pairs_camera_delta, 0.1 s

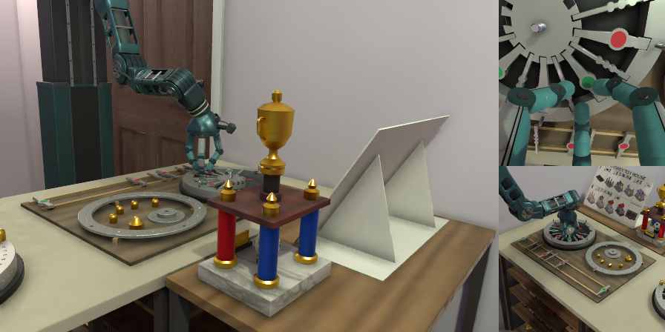R -133 2 1134, -5 97 22, -86 7 -51, 24, tips 0 -19 153, 20 11 153, -16 9 152. Base. Camera 353, 5 -97 -24

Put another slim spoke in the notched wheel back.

position x=-8 y=-21 z=+25 rotation rx=+0.2 ry=-3.4 rz=-0.8 grip=-1 thumb thumb_x=+0 thumb_y=-1 thumb_z=+0 index index_x=-2 index_y=-2 index_z=+0 middle middle_x=-1 middle_y=+1 middle_z=+0 | base forward=+0 left=+0 turn_left=+0.0
